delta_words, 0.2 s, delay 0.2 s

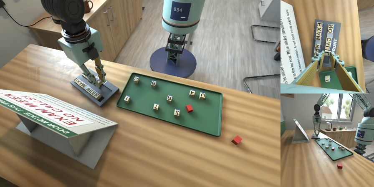R -224 522 434, 0 100 0, 63 0 78, 27. Camera 592, -4 83 56, 100 5 0

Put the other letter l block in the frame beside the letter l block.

R right 1 down 19 close 10
